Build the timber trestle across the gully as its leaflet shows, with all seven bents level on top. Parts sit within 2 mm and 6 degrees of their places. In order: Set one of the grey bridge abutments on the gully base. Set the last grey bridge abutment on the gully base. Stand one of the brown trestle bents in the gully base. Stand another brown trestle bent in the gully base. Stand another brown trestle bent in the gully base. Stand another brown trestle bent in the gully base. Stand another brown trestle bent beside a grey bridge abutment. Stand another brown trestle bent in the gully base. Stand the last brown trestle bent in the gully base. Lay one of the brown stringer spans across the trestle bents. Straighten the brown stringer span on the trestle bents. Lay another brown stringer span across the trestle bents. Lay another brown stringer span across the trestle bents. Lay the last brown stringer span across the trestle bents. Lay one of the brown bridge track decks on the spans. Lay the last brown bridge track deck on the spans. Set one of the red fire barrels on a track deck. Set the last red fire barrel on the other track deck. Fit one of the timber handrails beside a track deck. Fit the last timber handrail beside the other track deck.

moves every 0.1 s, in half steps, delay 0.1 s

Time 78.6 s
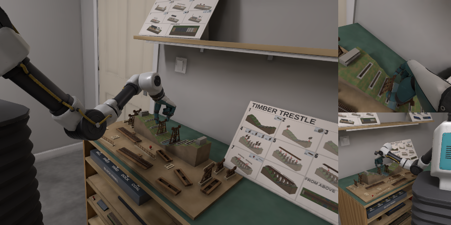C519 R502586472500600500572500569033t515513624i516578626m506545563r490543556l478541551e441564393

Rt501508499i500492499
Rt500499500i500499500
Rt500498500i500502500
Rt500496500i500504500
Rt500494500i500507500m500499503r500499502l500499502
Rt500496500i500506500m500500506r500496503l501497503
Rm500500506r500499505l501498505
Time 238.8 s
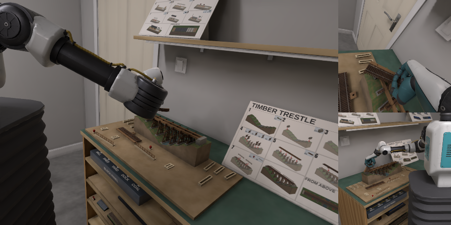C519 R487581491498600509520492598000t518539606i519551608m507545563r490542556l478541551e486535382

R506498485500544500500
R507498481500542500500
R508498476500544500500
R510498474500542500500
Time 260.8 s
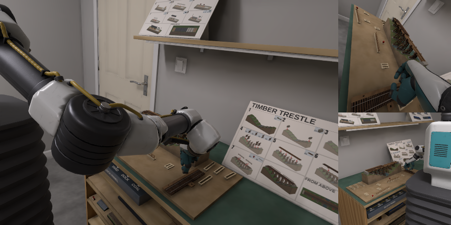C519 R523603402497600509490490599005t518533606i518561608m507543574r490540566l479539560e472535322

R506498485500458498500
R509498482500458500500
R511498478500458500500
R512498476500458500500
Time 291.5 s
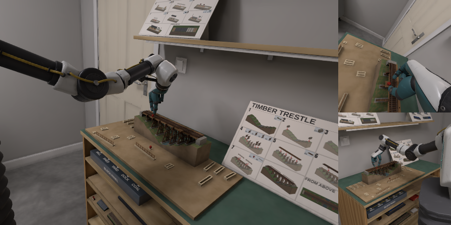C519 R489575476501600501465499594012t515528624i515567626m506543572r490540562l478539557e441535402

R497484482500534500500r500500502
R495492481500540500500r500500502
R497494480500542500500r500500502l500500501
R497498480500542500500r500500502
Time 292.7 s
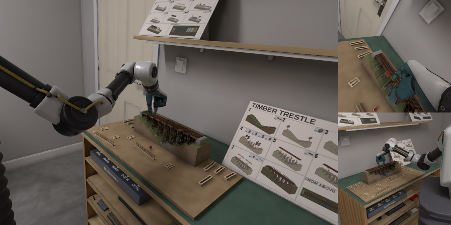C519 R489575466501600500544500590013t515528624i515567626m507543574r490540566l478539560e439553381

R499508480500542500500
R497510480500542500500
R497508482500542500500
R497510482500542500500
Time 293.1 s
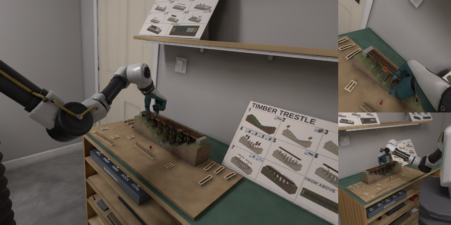C519 R490577462501600500568499573013t515528624i515567626m507543574r490540566l478539560e436557379

R497512480500542500500
R499512480500542500500
R499512480500544500500
R499512482498544500500
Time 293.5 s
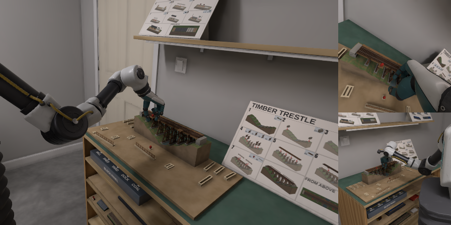C519 R490580459500600500586500551013t515528624i515567626m507543574r490540566l478539560e432560380

R497514482498542500500
R497514482500542500500
R499516480500542498500
R499516480500542498500
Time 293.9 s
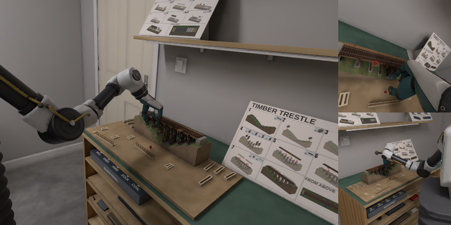C519 R490584455500600500597500524013t515528624i515567626m507543574r490540566l478539560e427563383

R499520480500542500500
R497520480500544500500
R497524482500542500500
R499526480498542500500
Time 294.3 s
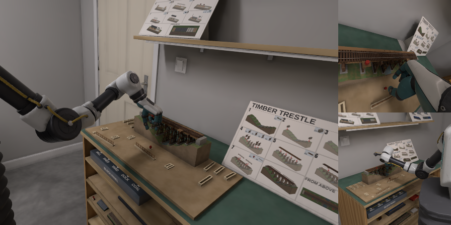C519 R490588452500600500600500495013t515528624i515567626m507543574r490540566l478539560e424564386

R499530482500542500500
R499532482500538500500
R497536484500532500500
R496538488500522500500
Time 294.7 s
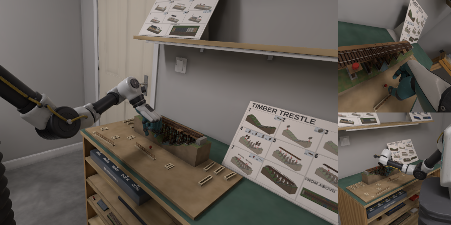C519 R490595448500600500595500469013t515528624i515567626m507543574r490540566l478539560e422564390

R497536494
R498522498500504498500
R498508498
hold
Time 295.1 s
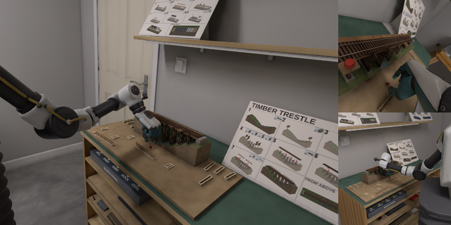C519 R490601447500600500592500462013t515528624i515567626m507543574r490540566l478539560e420564391

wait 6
R500496500
hold
hold
hold
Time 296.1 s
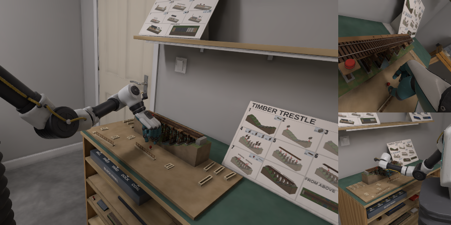C519 R491601448500600500592500462013t515528624i515567626m507543574r490540566l478539560e420564392

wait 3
R498508498t500502500i500496499
R498522498t501507499i501492498m500500498r500501498l501501498
R496530499500500502500t500502500i500497500m500500501r500501500l501500500
R496526501t501504499i501496499m500500499r500500499l500500499
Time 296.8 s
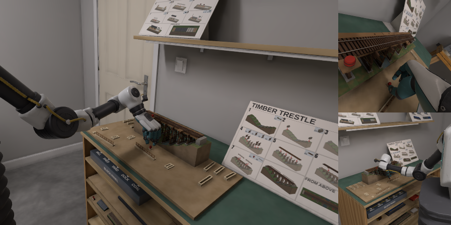C519 R491605448500600500592500462006t515531624i516561624m507543573r490541565l479539559e420564392

R498514500t500497501i500504501m500500501r500500501l500500501
R498504500
Rr500500501
Ri499501500
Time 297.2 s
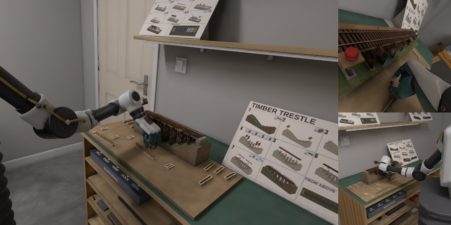C519 R490608448499600500592501462010t515529625i516565625m507543574r490540566l479539560e419565392

Rt500506500i500496500
hold
Rt500506500i501495500
Rt499505500i500495500
Rt499505500i500495500
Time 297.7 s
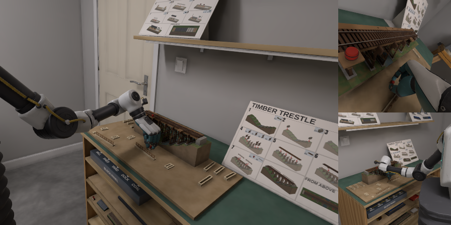C519 R490608448499600500592501462002t515535625i516560625m507543574r490540566l479539560e419565392

Rt500502499i500499499
Rt501506498i501495498r500500499l500500499
Rt501510496i501491496m500500497r500500497l500500497
R498494498t501511496i502489496l501500497
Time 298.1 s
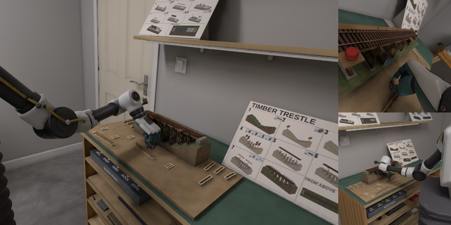C519 R490608448499600500592501462000t515537625i516559625m507543574r490540565l479539559e419565392

R498486498m500500497r500500497
R498474498m500500497r500500497l501501498
R498460498m500500497l501500498
R498454498m500500497r500500497l500500498
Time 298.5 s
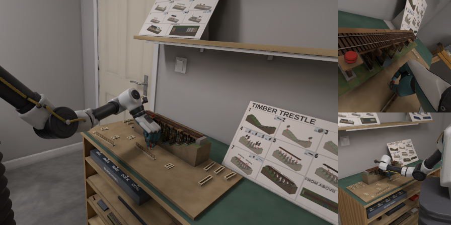C519 R490605448499600500592501462000t515537624i516558625m507544569r490540561l479540556e419564392

R498466498m500500497l500500498
Rm500500497r500501497l500500498
hold
Rm500500497r500501498l500501498
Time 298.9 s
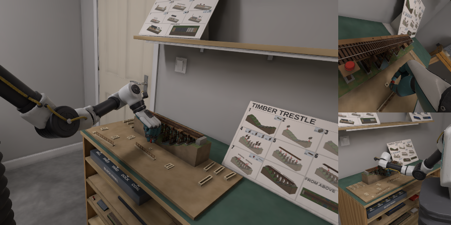C519 R490600448499600500592501462000t515537624i516558625m507544566r490541558l479540553e420564392

hold
R500488498
R502472498m500501499r499501499l500501499
R514450498
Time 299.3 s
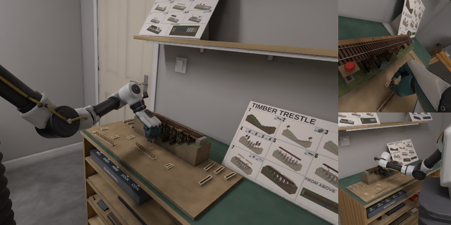C519 R491600448499600500592501462000t515537624i516558625m507544563r490541557l478541552e421564392

R530432495
R549422492
R567422489498502500500
R581430487
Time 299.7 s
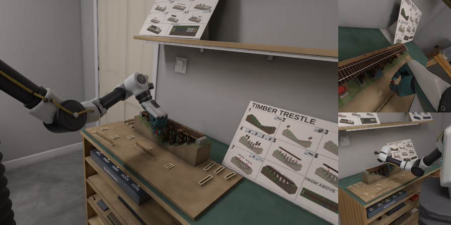C519 R498587447499600500592501462000t515537624i516558625m507545563r490542556l478542551e426559393

R587438488498502498500
R583452487498502498500
R571468488
R549488490
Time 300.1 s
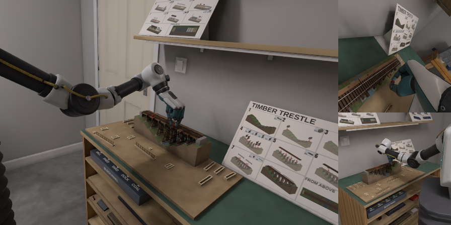C519 R515577445499600498592500460000t515537624i516558625m507545563r490542556l478542551e434547399

R527506494
R510512496
hold
hold
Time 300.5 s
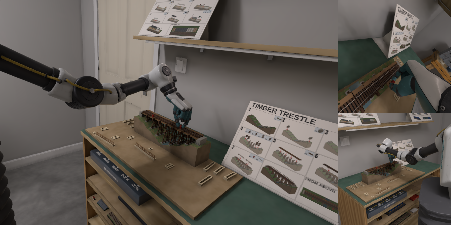C519 R520578444499600498592500460000t515537624i516558625m507545563r490542556l478542551e437542402

hold
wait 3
R496498499
R496500499498502500500
R496502499
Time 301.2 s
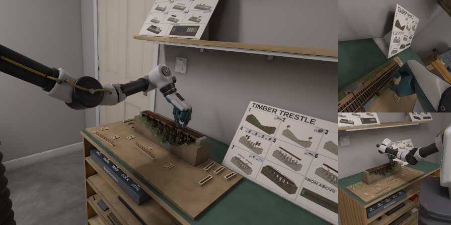C519 R520579444500600498592500460000t515537624i516558625m507545563r490542556l478542551e436542402

R498502498t502511497r500501499
R498502498
R498502498
R496502499
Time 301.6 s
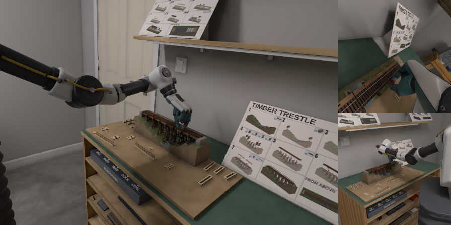C519 R520580444499600497591499460000t516537624i516558625m507545563r490543556l478542551e436541403

hold
R495502497
hold
R498496498
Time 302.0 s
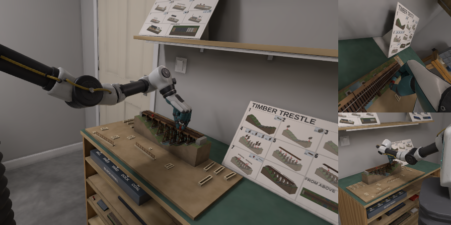C519 R520580444500600498591499459000t516537624i516558625m507545563r490543556l478542551e436541403

hold
hold
hold
hold
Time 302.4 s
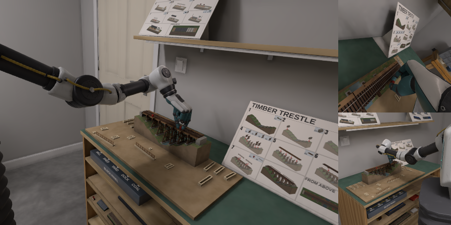C519 R520580444499600497591499459000t516537624i516558625m507545563r490543556l478542551e436541403

hold
R495492497
R495488497
hold
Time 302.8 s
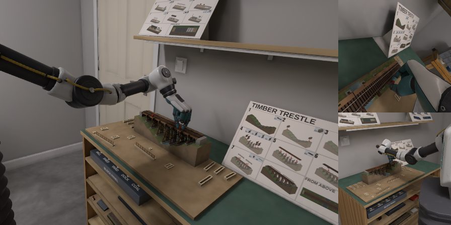C519 R520580444499600497591499460000t516537624i516558625m507545563r490543556l478542551e436541403

hold
hold
hold
R498494498
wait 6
R495496497498500500500
R495496497496498501500
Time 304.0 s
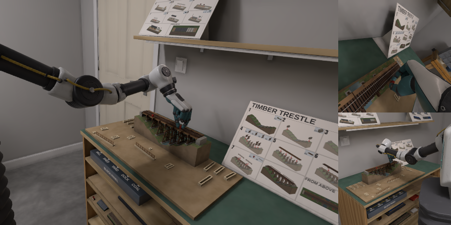C519 R520579444499600497591499460000t516537624i516558625m507545563r490543556l478542551e436541403

R496498499
R496500499
R496500499
R495500497
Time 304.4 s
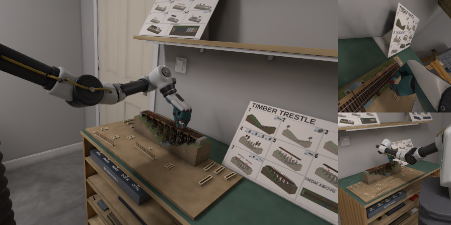C519 R520580444499600496592499460000t516537624i516558625m507545563r490543556l478542551e436541403

R495500497
R498500498
R498500498
hold
